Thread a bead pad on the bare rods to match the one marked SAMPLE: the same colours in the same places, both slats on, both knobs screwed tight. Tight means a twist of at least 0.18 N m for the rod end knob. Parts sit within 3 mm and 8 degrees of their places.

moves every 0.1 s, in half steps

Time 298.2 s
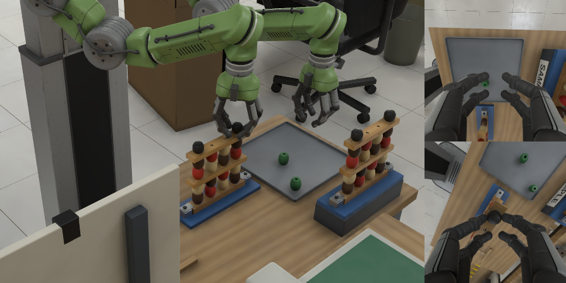C534 R517703568500600500597500476024t518479647i518519647m482512647r482487647e446661588 L567716604500600500568500427021t519519647i518481646m482481647r482519646e505668647

Rm500495500r500505500
Rm500495500r500505500
Rm500495500r500505500
Rt500506498i500490497m500493497r500508497
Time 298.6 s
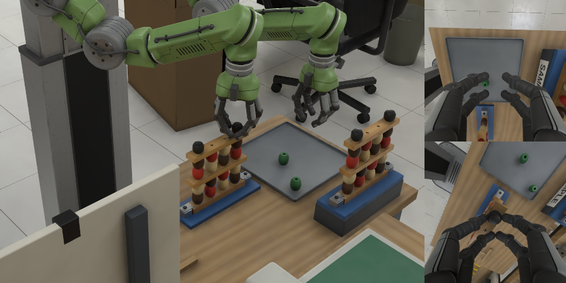C534 R517703568500600500597500476025t518479647i518519647m482507647r482493647e446661588 L567716604500600500568500427021t519519647i518481646m482481647r482519646e505668647

Rt500516494i500476490m500480488r500520488
Rt500519492i500472487m500476485r500524485
R496498501500506500500
R494498501500512500500t500521491i500470485m500474484r500526483
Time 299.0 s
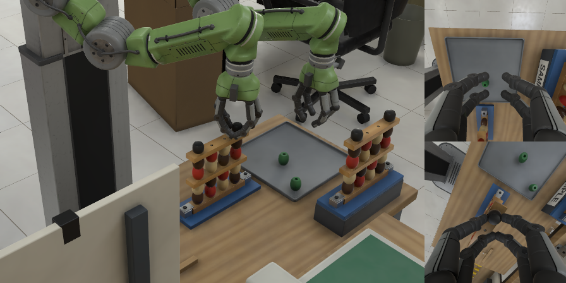C534 R517703568500600500596500473020t518481646i518517646m482505645r482495645e445661588 L567716604500600500568500427021t519519647i518481646m482481647r482519646e505668647

R492498503500526500500t500523489i500467482m500471481r500529480
R490498504502546500500
R490498504502556500500
R490496504500560500500t501523489i500465480m500469479r500531479
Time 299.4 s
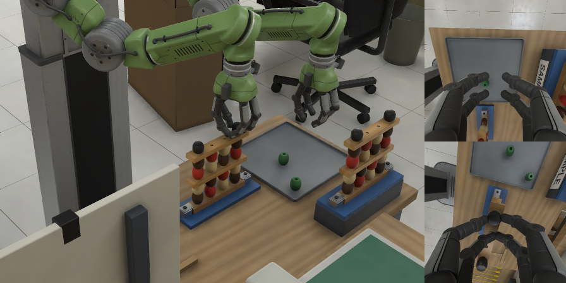C534 R516704568500600500582500443019t516482646i518517646m482505645r482495645e445662589 L567716604500600500568500427021t519519647i518481646m482481647r482519646e505668647

R491496506500560500500
R491498506500560500500
R493496505500546500500t503524489
R496496503500522500500
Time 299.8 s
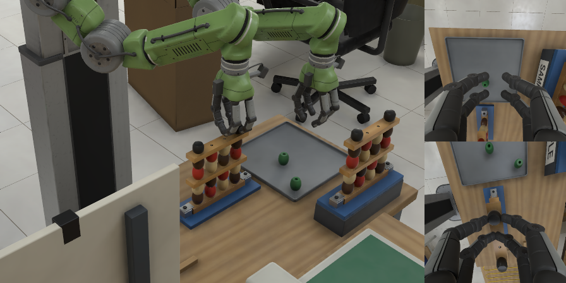C534 R515704569500600500558500418019t516482646i518516646m482505645r482495645e444664589 L567716604500600500568500427021t519519647i518481646m482481647r482519646e505668647

R498498500500508498500
hold
Ri499465481
Rt502523489i498467482m500471480r500529480
Rt501511496i499483493m500485492r500515492
Rt499500500i500500501m500500501r500501500
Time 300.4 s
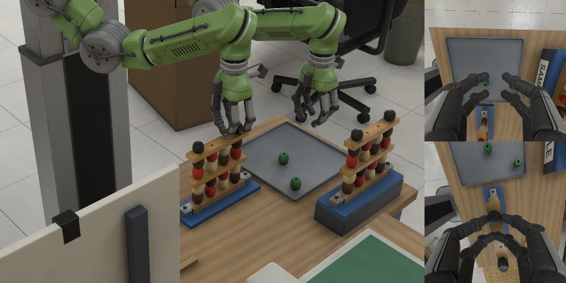C534 R515704569500600500557500418019t516481646i518517646m482505645r482495645e443664589 L567716604500600500568500427021t519519647i518481646m482481647r482519646e505668647

Rt500499500i500501500m500501500r500499500
R498498502t501499500i500502500m500501500r500499500
Rt501499499i500502499m500501499r500499499
Rt500498499i500503499m500503499r500498499
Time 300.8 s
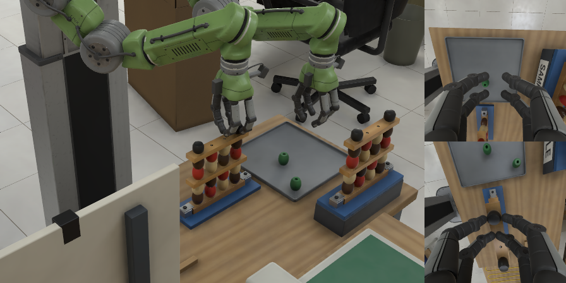C534 R515703569501600500556500417025t516478646i518519646m482507646r482492646e443664589 L567716604500600500568500427021t519519647i518481646m482481647r482519646e505668647

Rt501494500i500505500m500511500r500489500
Rt502494501m500514501r500486501
Rt502498500i500502500m500512501r500488501
Rt501502500
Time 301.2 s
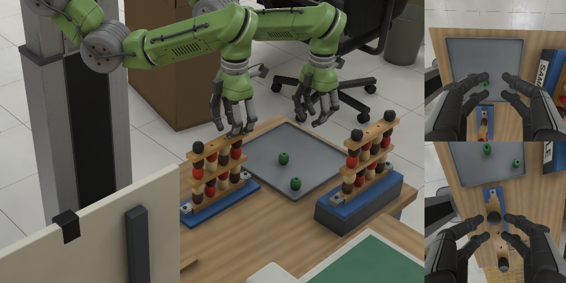C534 R515703569501600500556500417034t518473646i518523646m482520646r482480646e444664589 L567716604500600500568500427021t519519647i518481646m482481647r482519646e505668647

Rt500504500
hold
Rr500499500
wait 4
R498500500
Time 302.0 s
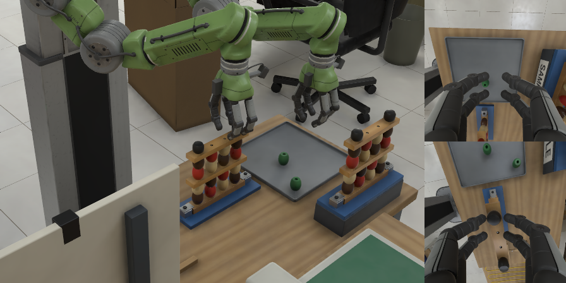C534 R515703569500600500556500417030t518477646i518523646m482523646r482477646e443664589 L567716604500600500568500427021t519519647i518481646m482481647r482519646e505668647

R498502500
R496502501
hold
hold
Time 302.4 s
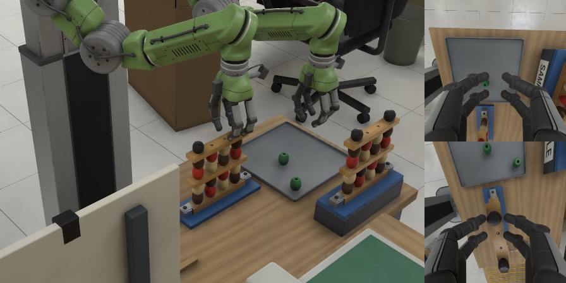C534 R515704569500600500556500417030t518477646i518523646m482523646r482477646e443664589 L567716604500600500568500427021t519519647i518481646m482481647r482519646e505668647

R501498496500464500500
R505498493500428500500
R507498493500416500500
R507498495500414500500
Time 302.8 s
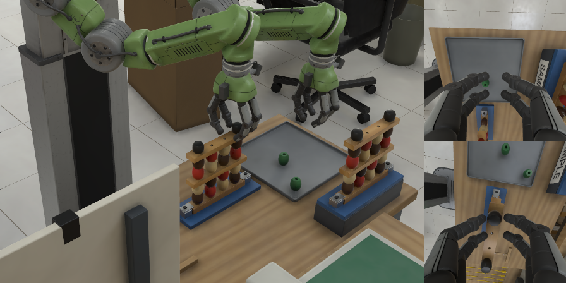C534 R516704568500600500585500447030t518477646i518523646m482523646r482477646e445663589 L567716604500600500568500427021t519519647i518481646m482481647r482519646e505668647

R510498496500414500500
R510498496500414500500
R510498500500414500500
R509498503500414498500
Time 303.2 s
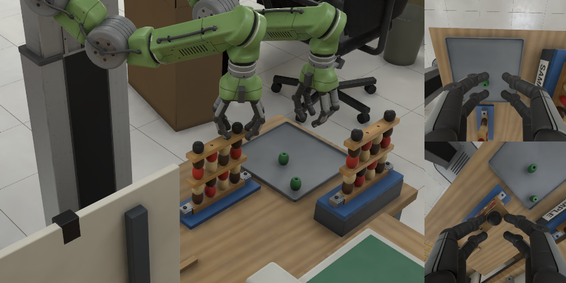C534 R519704568500600500600500508030t518477646i518523646m482523646r482477646e447660588 L567716604500600500568500427021t519519647i518481646m482481647r482519646e505668647

R509500505500414498500
R507500505500420498500
R503498504500450500500
R498498502500482500500
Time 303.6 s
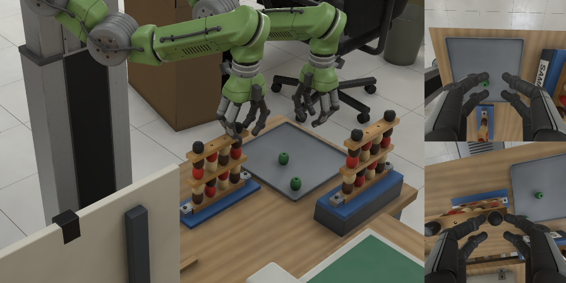C534 R521704568500600500582500558030t518477646i518523646m482523646r482477646e448659588 L567716604500600500568500427021t519519647i518481646m482481647r482519646e505668647

hold
hold
Rt501502500i500498500m500498500r500502500
Rt501504500i500496500m500496500r500504500
R498498500t500504500r500504500
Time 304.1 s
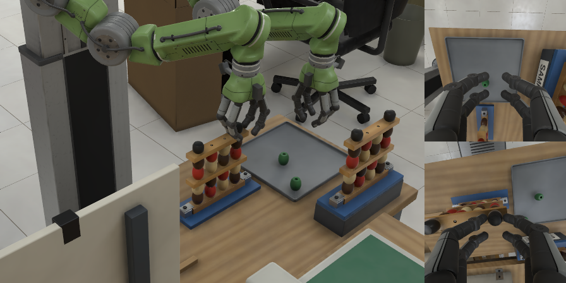C534 R521704569500600500581500559025t519480646i518521646m482520646r482480646e448659588 L567716604500600500568500427021t519519647i518481646m482481647r482519646e505668647

Rt500504500i500496500m500496500r500504500
Rt500499500i500496500m500496500r500504500
Rt500499500i500501500m500496500r500504500
Rm500496500r500504500
